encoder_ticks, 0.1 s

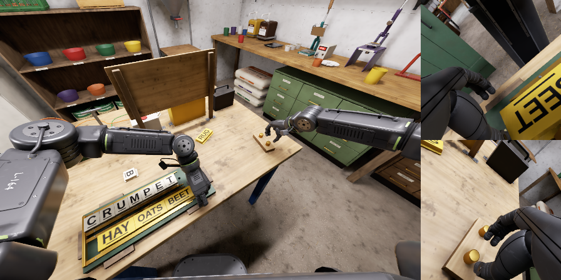R joints 103 60 -121 95 80 -34 23, 582 -302 77, 0 0 -100, 95 32 0, 32, tips 13 17 104, 20 61 105, 5 61 106, -9 34 56, -18 32 50. L joints 87 31 -108 108 120 -64 -85, 340 37 35, 0 0 -100, 86 50 0, 56, tips 12 -5 104, 20 -74 105, 5 -74 105, -8 -34 55, -17 -33 50. Torso joints 689. Base. Camera 135 -4 539, 69 -2 -72, -3 -100 0
3220,2734,669,3129,2959,1660,2313,32,13,17,104,20,61,105,5,61,106,-9,34,56,-18,32,50,3042,2395,817,3279,3415,1321,1076,56,12,-5,104,20,-74,105,5,-74,105,-8,-34,55,-17,-33,50,689,0,0,2048

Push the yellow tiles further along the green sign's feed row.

3220,2734,669,3129,2959,1660,2314,32,13,17,104,20,62,105,5,61,106,-9,33,55,-17,32,50,3043,2442,808,3325,3401,1323,1077,56,13,-5,105,20,-74,105,5,-74,105,-8,-34,55,-17,-33,50,689,0,0,2048
